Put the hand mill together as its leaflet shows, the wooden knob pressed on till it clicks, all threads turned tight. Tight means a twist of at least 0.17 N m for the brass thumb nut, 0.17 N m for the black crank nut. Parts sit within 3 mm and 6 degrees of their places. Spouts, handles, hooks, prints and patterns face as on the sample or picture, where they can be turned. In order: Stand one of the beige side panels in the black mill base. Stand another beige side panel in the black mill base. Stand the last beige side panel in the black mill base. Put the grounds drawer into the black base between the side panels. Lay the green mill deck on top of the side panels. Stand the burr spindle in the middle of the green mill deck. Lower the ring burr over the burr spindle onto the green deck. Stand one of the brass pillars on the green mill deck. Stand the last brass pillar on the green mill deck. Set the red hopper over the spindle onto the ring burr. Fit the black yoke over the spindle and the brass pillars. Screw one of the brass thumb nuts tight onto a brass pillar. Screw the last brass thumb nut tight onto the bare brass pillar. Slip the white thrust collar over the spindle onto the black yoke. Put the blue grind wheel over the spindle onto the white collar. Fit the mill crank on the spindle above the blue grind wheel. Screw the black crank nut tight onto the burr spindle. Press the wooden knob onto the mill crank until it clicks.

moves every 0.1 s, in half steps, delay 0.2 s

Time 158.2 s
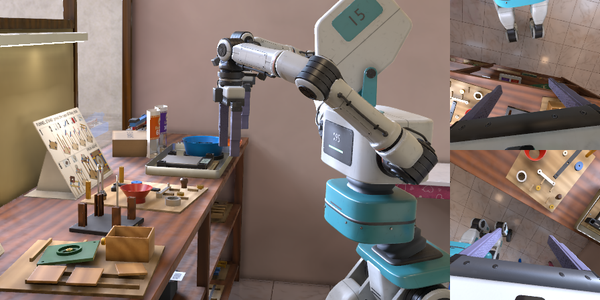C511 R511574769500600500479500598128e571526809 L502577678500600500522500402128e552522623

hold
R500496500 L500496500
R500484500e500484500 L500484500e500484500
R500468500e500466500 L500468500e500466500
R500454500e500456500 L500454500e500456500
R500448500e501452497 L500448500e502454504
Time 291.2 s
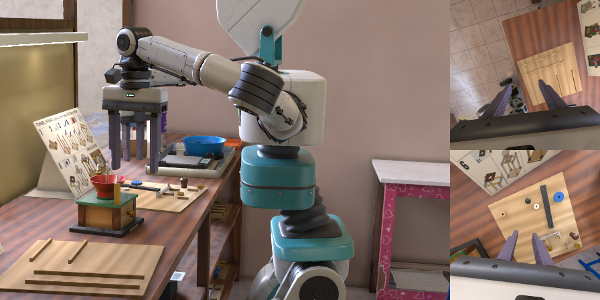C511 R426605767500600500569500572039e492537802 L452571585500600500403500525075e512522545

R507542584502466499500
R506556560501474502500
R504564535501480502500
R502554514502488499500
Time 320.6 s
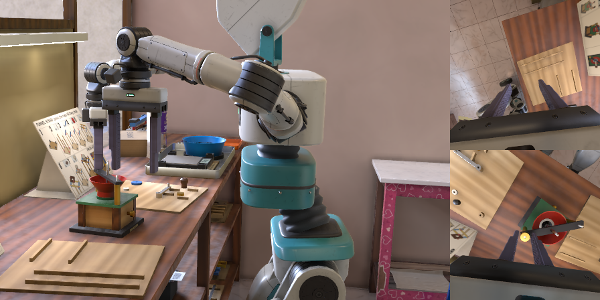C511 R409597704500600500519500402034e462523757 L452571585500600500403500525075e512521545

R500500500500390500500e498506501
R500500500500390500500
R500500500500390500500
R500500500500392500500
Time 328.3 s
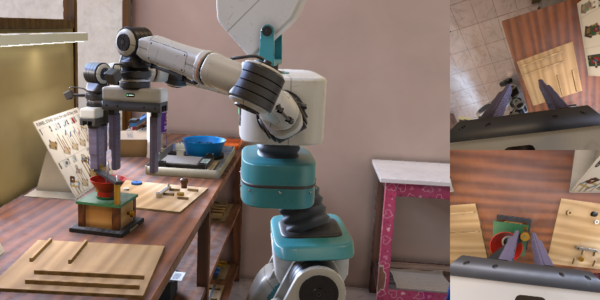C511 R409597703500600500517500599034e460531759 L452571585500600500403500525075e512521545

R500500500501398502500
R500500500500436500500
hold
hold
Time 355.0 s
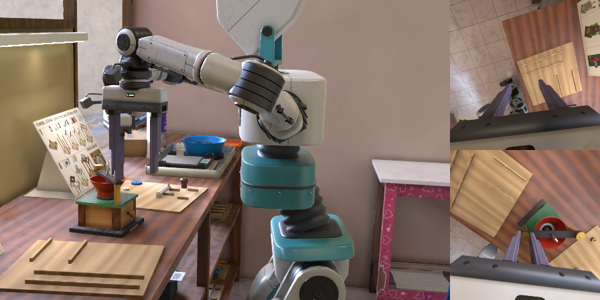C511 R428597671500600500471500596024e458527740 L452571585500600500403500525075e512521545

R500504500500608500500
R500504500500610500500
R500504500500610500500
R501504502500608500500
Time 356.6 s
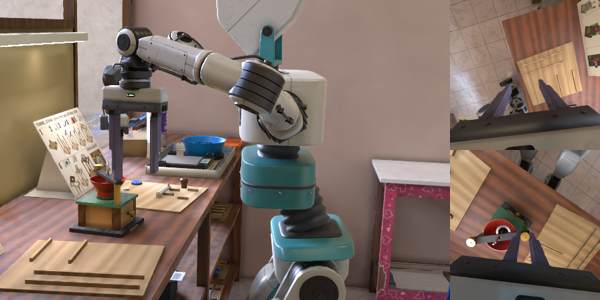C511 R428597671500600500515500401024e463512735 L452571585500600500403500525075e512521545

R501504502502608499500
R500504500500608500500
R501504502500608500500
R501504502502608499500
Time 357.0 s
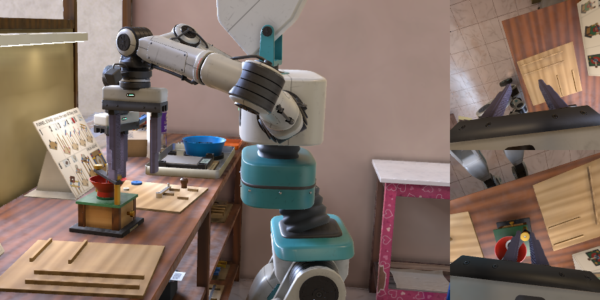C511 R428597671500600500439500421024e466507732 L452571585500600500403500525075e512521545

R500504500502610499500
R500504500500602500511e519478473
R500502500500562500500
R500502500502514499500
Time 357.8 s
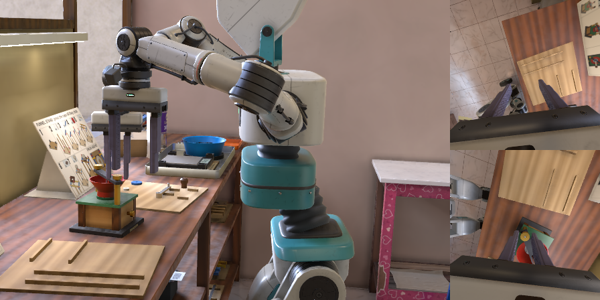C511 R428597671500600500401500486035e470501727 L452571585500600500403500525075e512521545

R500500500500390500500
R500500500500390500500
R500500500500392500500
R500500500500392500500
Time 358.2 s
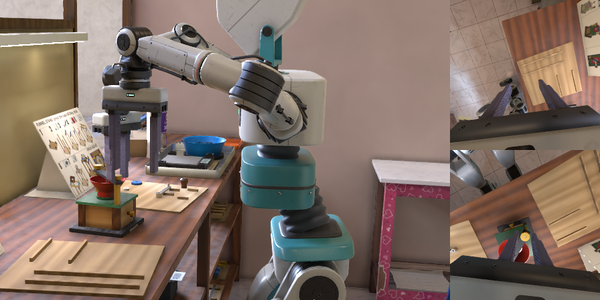C511 R428597671500600500435500424035e466507732 L452571585500600500403500525075e512521545

R500500500500390500500e489518511
R500500500500390500500
R500500500500392500500
R500502500500392500500
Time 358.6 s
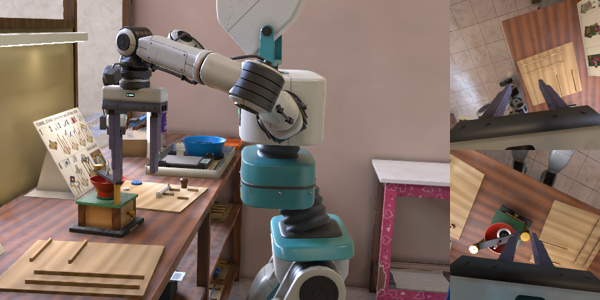C511 R428597671500600500522500403035e464511735 L452571585500600500403500525075e512521545

R500502500500390500500
R500500500500390500500
R500500500499392498500e494516507
R500500500500392500500
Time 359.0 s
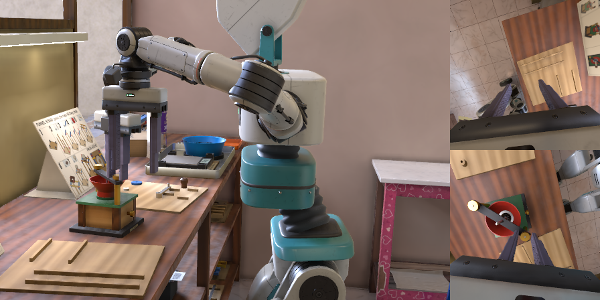C511 R428597671500600500587501450035e461516737 L452571585500600500403500525075e512521545

R500500500500390500500
R500500500500390500500
R500500500500392500500
R500500500500392500500
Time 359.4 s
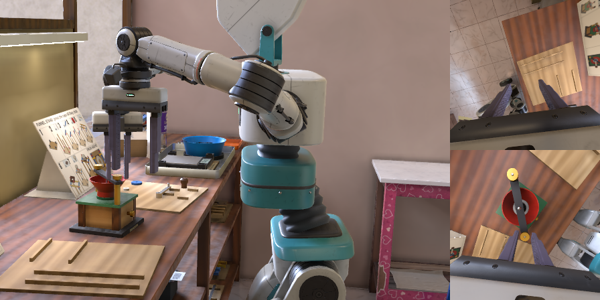C511 R428597671500600500595500530035e460520739 L452571585500600500403500525075e512521545

R500502500500390500500e496514500
R500500500500390500500
R500500500502392499500
R500500500500392500500
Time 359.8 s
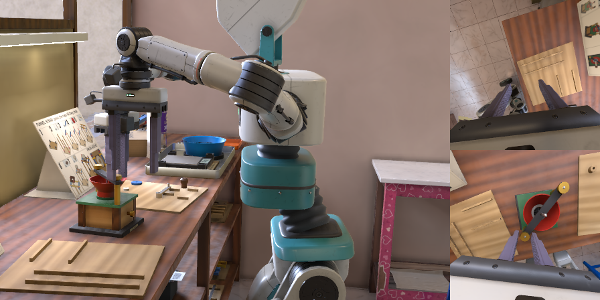C511 R428597671500600500543500590035e459524740 L452571585500600500403500525075e512521545

R500500500500390500500
R500500500500390500479e497508499
R500500500500392500500
R502500499500398500500
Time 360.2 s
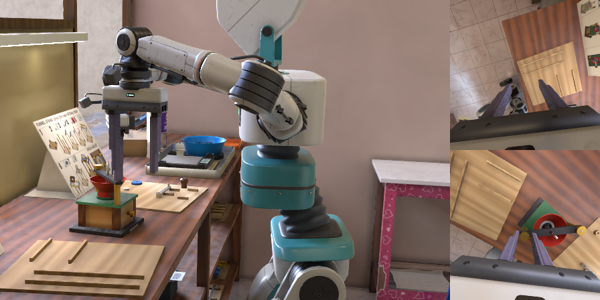C511 R428597671500600500463500593035e458528740 L452571585500600500403500525075e512521545

R500502500500436500500
hold
hold
R500500500500500500500
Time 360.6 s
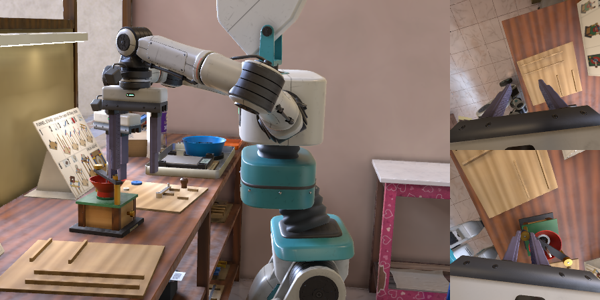C511 R428597671501600500417501556024e457530740 L452571585500600500403500525075e512521545

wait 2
R500500500500546500500
R500500500500592500500
R500500500502608499500e504482494
R500500500502608499500
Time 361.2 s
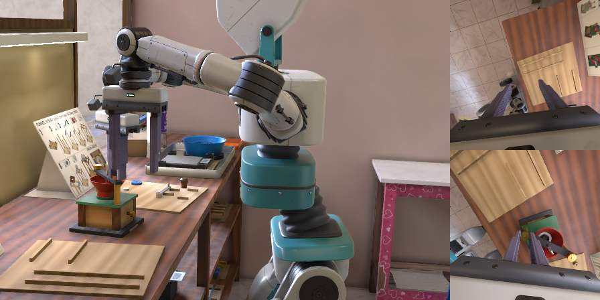C511 R428597671500600500433500574024e457529740 L452571585500600500403500525075e512521545

R498500501503608501500
R498500501503610501500
R498500501502610499500
R498500501502608499500
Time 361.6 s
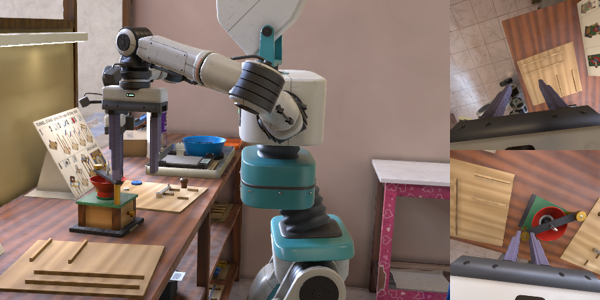C511 R428597671501600500498500600024e458526740 L452571585500600500403500525075e512521545

R498500501502610499500
R498500501502610499500e506480493
R498500501502608499500
R499500503502608499500
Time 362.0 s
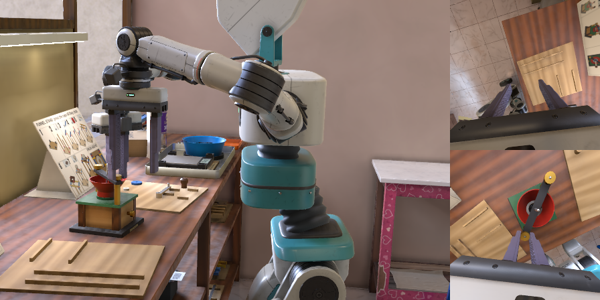C511 R428597671500600499579500561024e459524740 L452571585500600500403500525075e512521545

R501500502502610499500
R501500502502610499500e507480491
R501500502501610497500
R501500502501610497500
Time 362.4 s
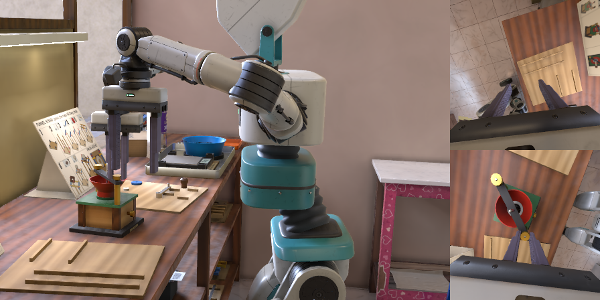C511 R428597671500600499599500484024e460520739 L452571585500600500403500525075e512521545

R501500502501608497500e510476487
R501500502502608499500
R501500502500610500500
R501500502500610500500
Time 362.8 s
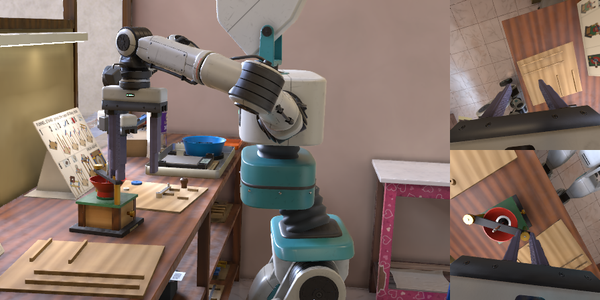C511 R428597671500600500555500417024e462515737 L452571585500600500403500525075e512521545

R500500500500608500500
R502500499500608500500
R502500499500610500500
R502500499500610500500
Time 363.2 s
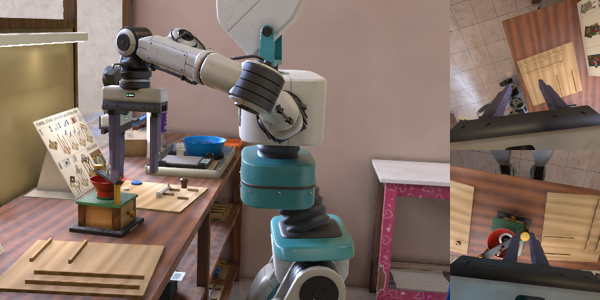C511 R428597671500600500476500403024e464510734 L452571585500600500403500525075e512521545

R502502499500608500500e517474478
R500502500499608498500
R500502500499608498500
R500502500502602499511
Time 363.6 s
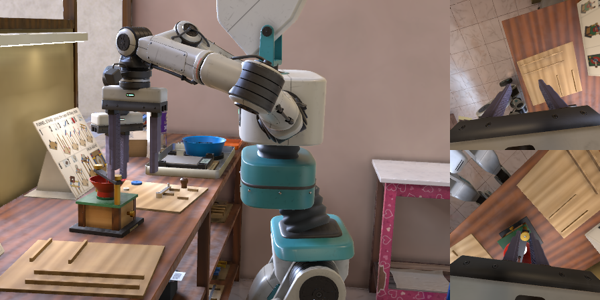C511 R428597671500600500413500452024e467505731 L452571585500600500403500525075e512521545

R499500498502564499500
R499500498500514500500
R499500498500458500500
R499500498500412500500
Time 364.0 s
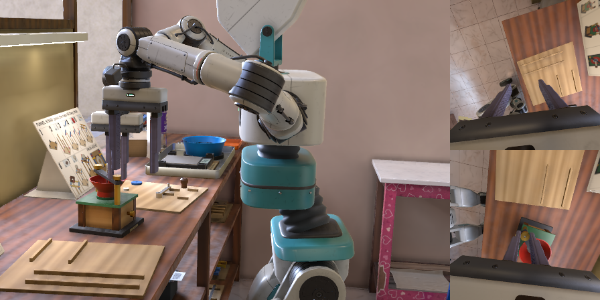C511 R428597671500600500400500508024e470501726 L452571585500600500403500525075e512521545

R500500500500394500500
R501500502500390500500
R500500500500390500500
R500500500500392500500
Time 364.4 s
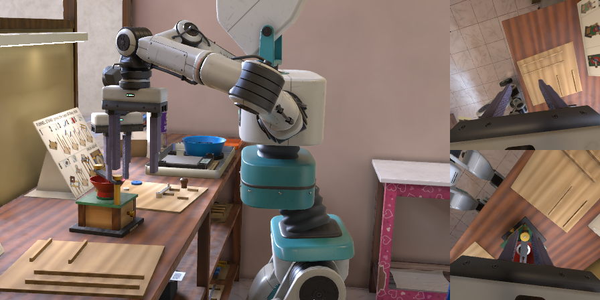C511 R428597671500600500415500447035e468505730 L452571585500600500403500525075e512521545

R500500500500392500500e488520514
R498500501500390500500
R498500501500390500500
R500500500500392500500
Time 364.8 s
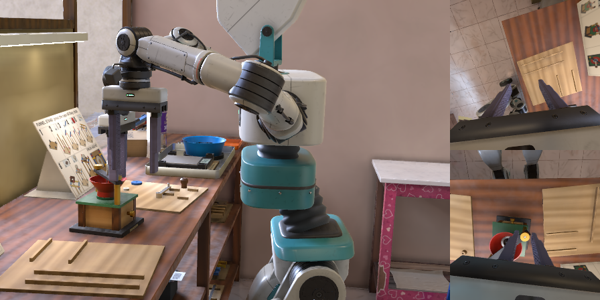C511 R428597671500600500481500402035e465510734 L452571585500600500403500525075e512521545

R500500500500392500500
R500500500500390500500e492518508
R500502500500390500500
R500500500500392500500
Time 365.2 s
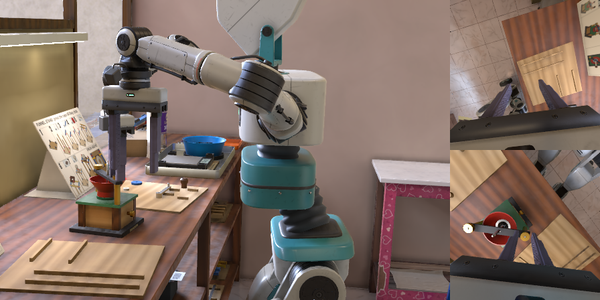C511 R428597671500600500560500420035e462515736 L452571585500600500403500525075e512521545

R500500500499392498500
R500500500499390498500
R500500500500390500500e495514504
R500500500500392500500
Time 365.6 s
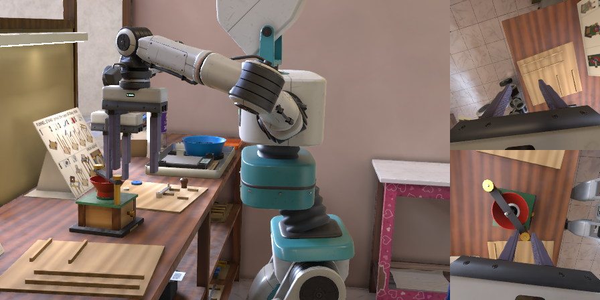C511 R428597671500600500598500479035e460519738 L452571585500600500403500525075e512522545

R500500500500392500500
R500500500500392500500
R500502500500390500500
R500500500500390500500e496512502
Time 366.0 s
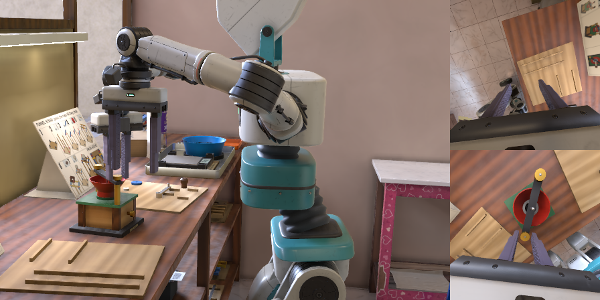C511 R428597671500600500576500566035e459523739 L452571585500600500403500525075e512521545

R500500500500392500500
R500500500500392500500
R502502499500390500500
R500500500500390500479
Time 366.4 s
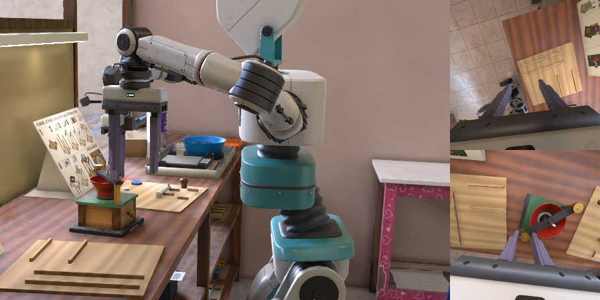C511 R428597671500600500503500600035e458526740 L452571585500600500403500525075e512521545

R500500500500390500500e498502496
R500500500500398500500
R500500500500438500500
R500500500500478500500
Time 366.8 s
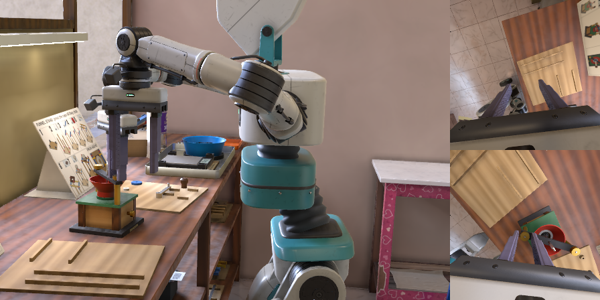C511 R428597671500600500436500577035e458529740 L452571585500600500403500525075e512521545

hold
hold
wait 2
R500500500500546500500
R500500500500592500500
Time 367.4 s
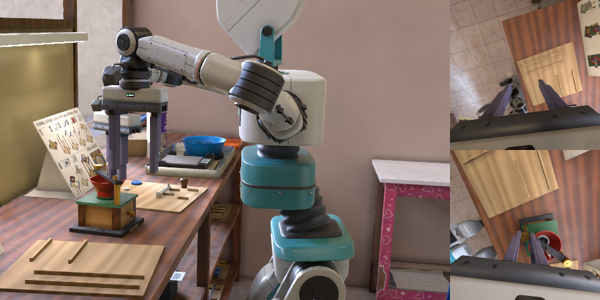C511 R428597671500600500417500556023e458529740 L452571585500600500403500525075e512521545

R500500500500608500500
R500500500502608499500
R500500500502610499500
R500500500500610500500
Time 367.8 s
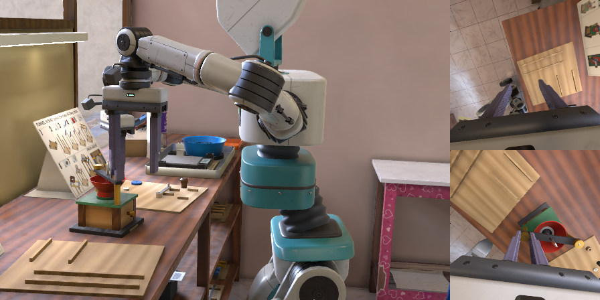C511 R428597671500600500458500591023e458528740 L452571585500600500403500525075e512521545

R500500500500608500500e504480494
R500500500500608500500
R500500500502610499500
R500500500502610499500
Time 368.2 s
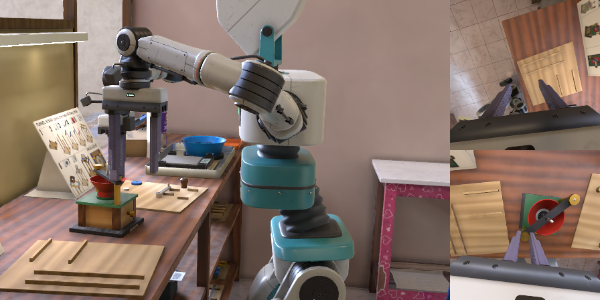C511 R428597671500600500538500593023e459525740 L452571585500600500403500525075e512521545

R500500500500610500500
R500500500500610500500
R500500500500610500500
R500500500500608500500e508478492
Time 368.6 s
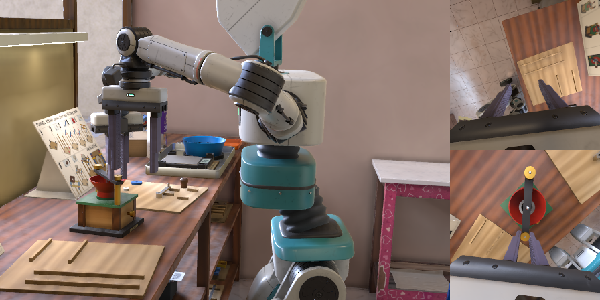C511 R428597671500600500594500535023e459522739 L452571585500600500403500525075e512521545

R500500500500608500500
R500500500500610500500
R500500500500610500500
R500500500500608500500
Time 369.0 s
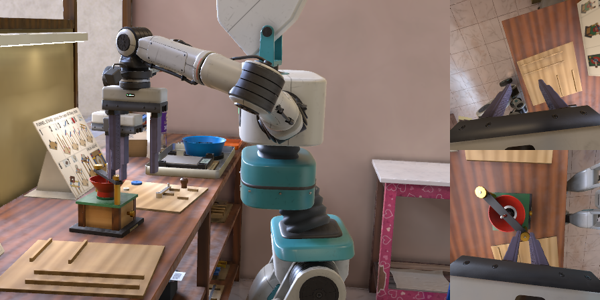C511 R428597671500600500589500455023e461518738 L452571585500600500403500525075e512522545

R500500500500608500500e510476487
R500500500500610500500
R500500500500610500500
R500500500500608500500
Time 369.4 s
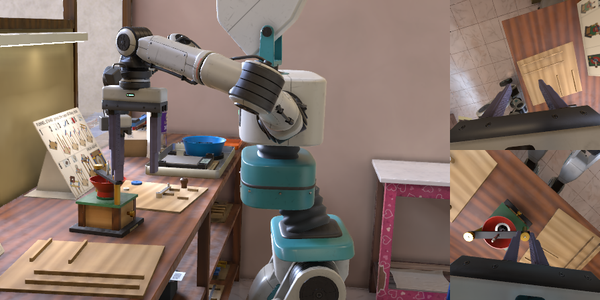C511 R428597671500600500527500404023e463513736 L452571585500600500403500525075e512521545

R500500500500608500500
R500502500500610500500
R500502500500610500500e517474478
R500502500500610500500
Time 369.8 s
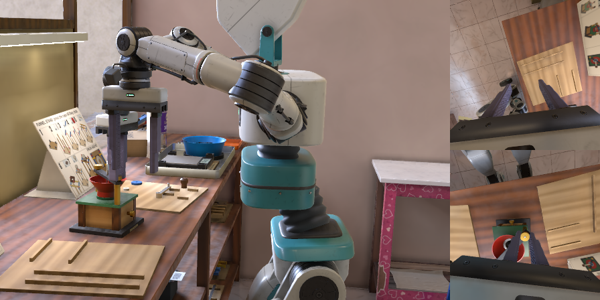C511 R428597671500600500448500415023e465509733 L452571585500600500403500525075e512521545

R500502500502608499500
R500502500502600499512
R500500500500564500500
R500500500500516500500
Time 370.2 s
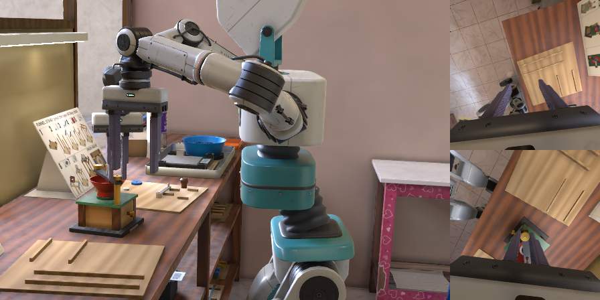C511 R428597671500600500402500481023e469503729 L452571585500600500403500525075e512522545

R500500500500458500500
R500500500500412500500
R500500500500394500500
R500500500500390500500
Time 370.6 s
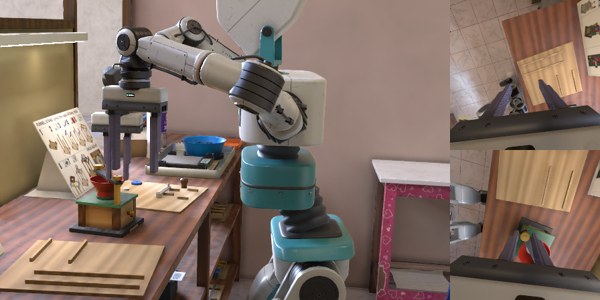C511 R428598671500600500400500503035e469503728 L452571585500600500403500525075e512522545

R500500500500390500500
R498500501500392500500
R498500501500392500500e490518513
R500500500500390500500
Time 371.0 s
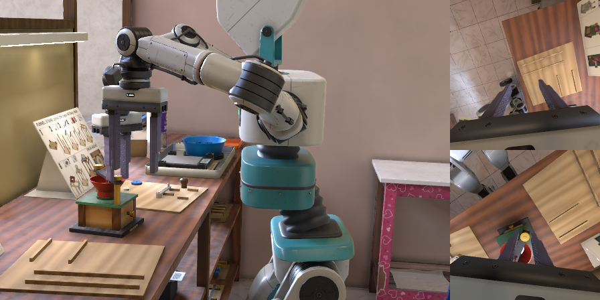C511 R428597671500600500435500424035e466508732 L452571585500600500403500525075e512522545

R500500500500390500500
R500500500500392500500
R500500500498392501500
R500500500498390501500
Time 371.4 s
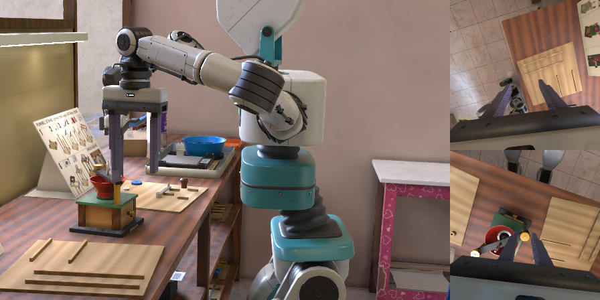C511 R428597671500600500512500401035e463513735 L452571585500600500403500525075e512522545

R500500500500390500500
R500502500500392500500e494512502
R500500500500392500500
R500500500500390500500
